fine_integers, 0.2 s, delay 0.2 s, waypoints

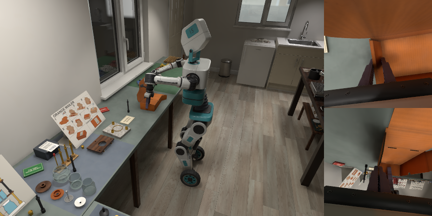R 531 -110 81, 2 86 -52, -100 4 3, 3. L 463 84 38, 14 -1 -99, -4 -100 0, 23. Base. Camera -145 1741 1064, 23 -83 -51, -96 -27 1
53099,-10956,8107,-15481,16438,9062,264,46323,8443,3753,31267,-566,2173,2336,0,0,0

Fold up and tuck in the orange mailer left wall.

52904,-11069,7027,-15463,16623,9080,34,46407,9333,3586,30414,-510,2098,949,1,9,1
